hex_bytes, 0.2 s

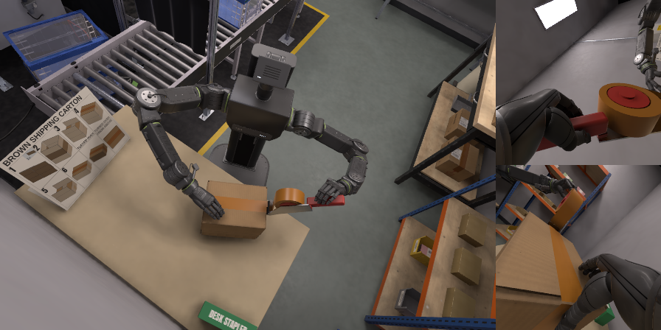R 41 1014 351, 33 92 -23, 76 -40 -51, 81, tips 12 -15 100, 18 90 104, 3 90 105, -11 90 102, -23 86 86. L 414 867 350, -67 25 -70, 49 86 -16, 16, tips 11 -20 105, 18 -48 104, 3 -49 105, -10 -50 100, -24 -51 91. Base. Camera 1972, 16 87 47, 98 -18 0

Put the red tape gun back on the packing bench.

8008008008008008000198008008008008008008008008008008008008008008008047F18037F97FD804FB780080080080780C80080080080080080080080380E801800800800
